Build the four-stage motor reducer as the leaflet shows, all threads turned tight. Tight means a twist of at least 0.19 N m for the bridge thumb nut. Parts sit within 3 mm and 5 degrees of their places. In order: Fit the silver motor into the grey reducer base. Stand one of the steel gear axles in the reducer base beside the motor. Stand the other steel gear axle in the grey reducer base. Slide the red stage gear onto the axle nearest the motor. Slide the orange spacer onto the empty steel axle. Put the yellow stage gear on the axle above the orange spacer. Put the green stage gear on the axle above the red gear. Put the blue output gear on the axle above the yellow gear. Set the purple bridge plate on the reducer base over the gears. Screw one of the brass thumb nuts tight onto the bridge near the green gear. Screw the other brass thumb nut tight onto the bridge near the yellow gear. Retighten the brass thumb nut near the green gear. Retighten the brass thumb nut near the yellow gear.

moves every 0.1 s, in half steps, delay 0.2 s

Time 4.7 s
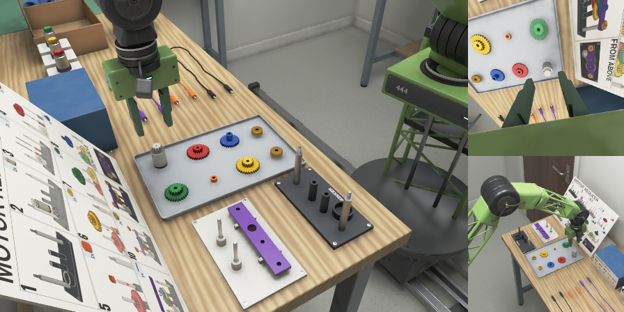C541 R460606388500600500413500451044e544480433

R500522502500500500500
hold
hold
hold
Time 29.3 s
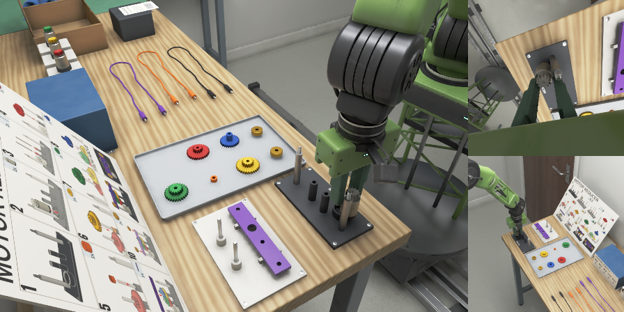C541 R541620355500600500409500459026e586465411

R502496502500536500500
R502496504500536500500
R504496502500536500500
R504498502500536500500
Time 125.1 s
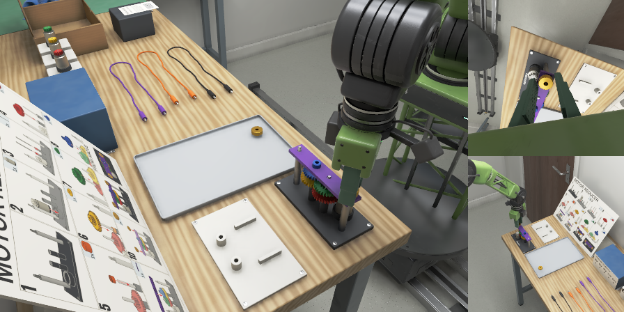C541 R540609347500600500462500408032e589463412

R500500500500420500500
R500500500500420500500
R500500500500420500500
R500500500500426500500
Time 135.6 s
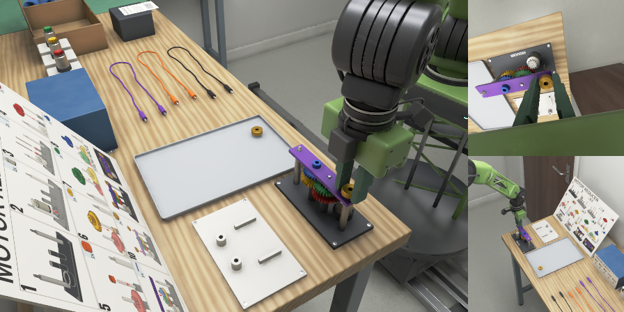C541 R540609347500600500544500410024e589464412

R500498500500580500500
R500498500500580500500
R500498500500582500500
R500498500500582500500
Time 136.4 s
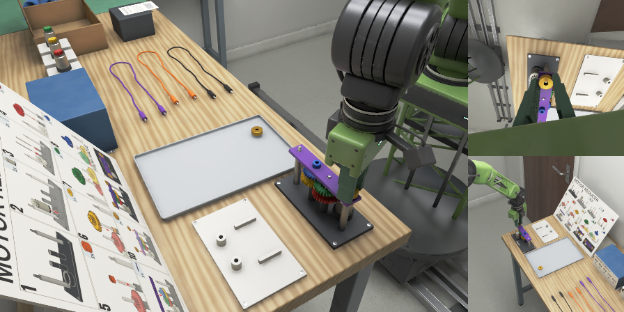C541 R540609347500600500436500423024e589464411

R500498500500582500500
R500498500500580500500
R500498500500580500500
R500498500500582500500
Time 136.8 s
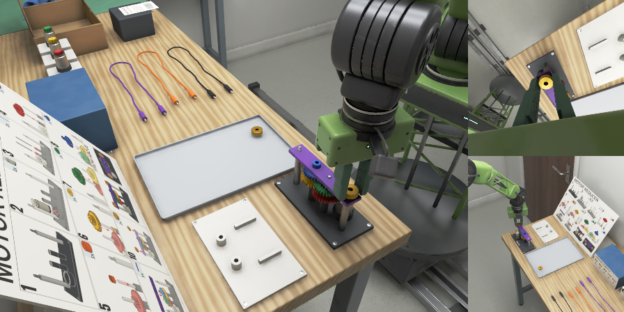C541 R540609347500600500402500481024e589464412

R500498500500582500500
R500498500500580500500
R500498500500580500500
R500498500500580500500
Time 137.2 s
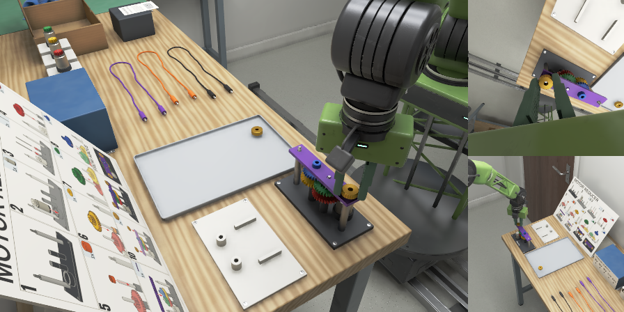C541 R540609347500600500409500541024e589464412

R500498500500580500500
R500498500500582500500
R500498500500582500500
R500498500500580500500
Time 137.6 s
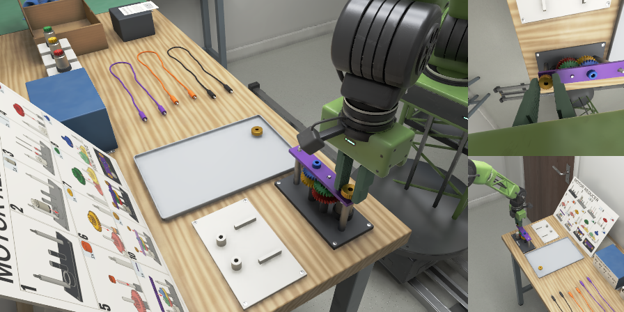C541 R540609347500600500449500586024e589464412

R500498500500580500500
R500498500500582500500
R500498500500582500500
R500498500500580500500
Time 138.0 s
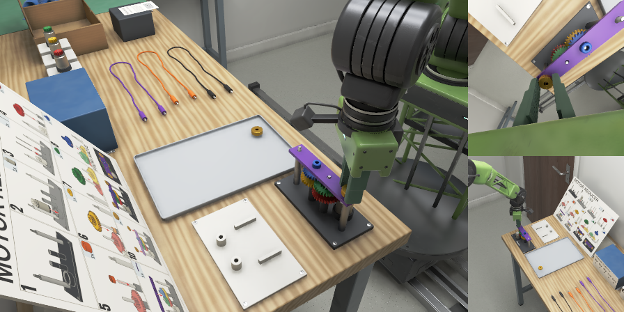C541 R540609347500600500500500600024e589464412

R500498500500580500500
R500498500500580500500
R500498500500582500500
R500498500500582500500
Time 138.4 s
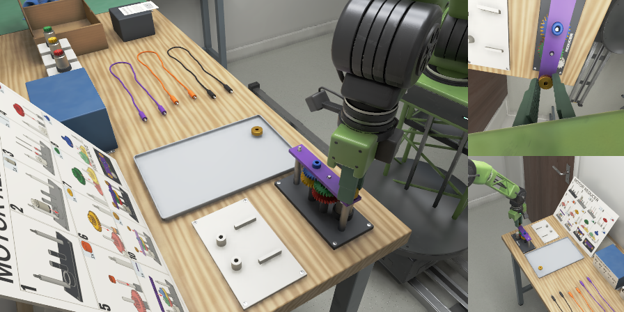C541 R540609347500600500558500582024e589464412

R500498500500580500500
R500498500500580500500
R500498500500582500500
R500498500500582500500
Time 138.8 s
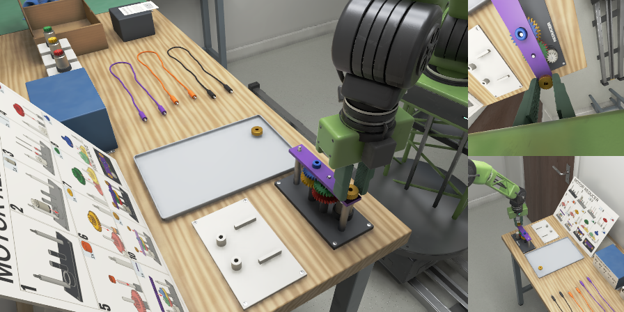C541 R540609347500600500594500533024e589464411

R500496500500572500510
R500496500500542500508
R500498500500514500500
hold
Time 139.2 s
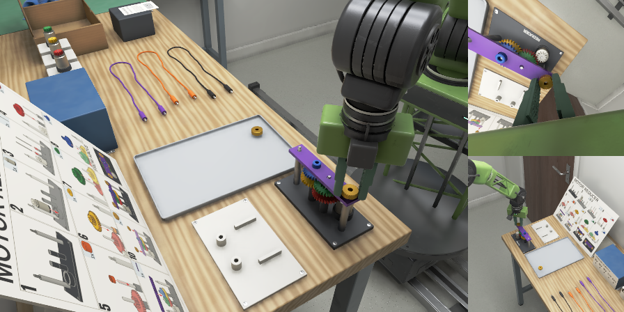C541 R540609347500600500595500468025e589464411

R500500500500492500500
R500500500500462500500
R500500500500434500500
R500500500500422500500
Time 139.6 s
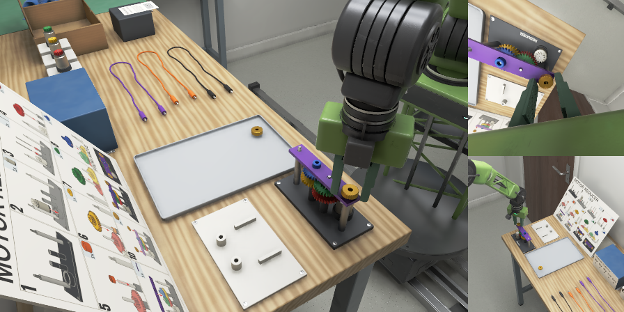C541 R540609347500600500593500464032e589463412

R500500500500418500500
R500500500500418500500
R500500500500420500500
R500500500500420500500
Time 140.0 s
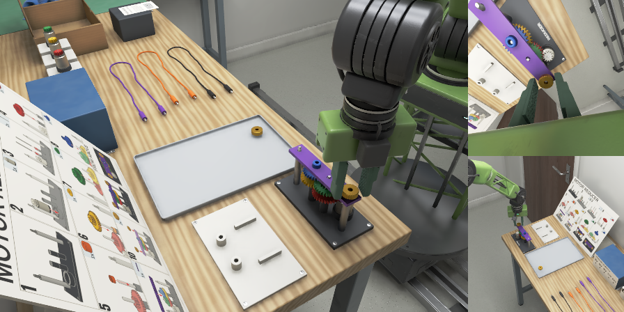C541 R540609347500600500598500518032e589463412

R500500500500420500500
R500500500500418500500
R500500500500418500500
R500500500500420500500
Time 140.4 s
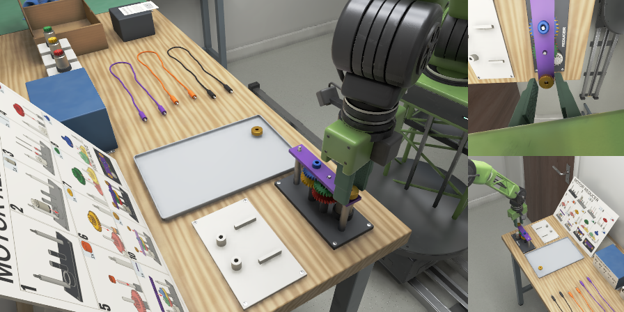C541 R540609347500600500575500566032e589463412

R500500500500420500500
R500500500500420500500
R500500500500420500500
R500500500500418500500
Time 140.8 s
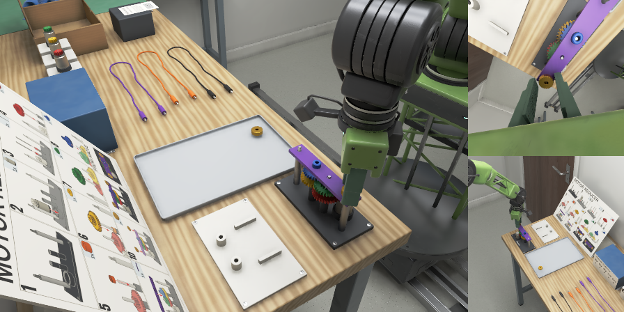C541 R540609347500600500523500597032e589463412

R500500500500418500500
R500500500500420500500
R500500502500420500500
R500500500500420500500
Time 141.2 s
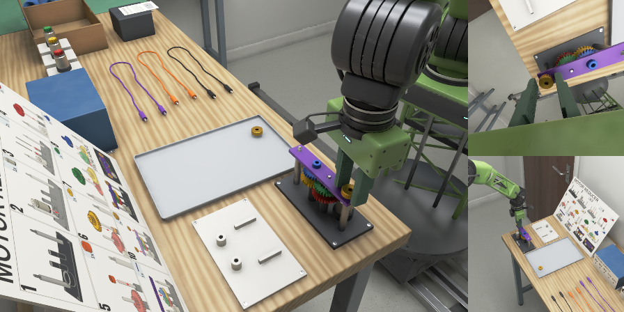C541 R540609347500600500456500590032e589463412

R500500500500420502500
R500500500500418502500
R500500500500418500500
R500500500500420500500
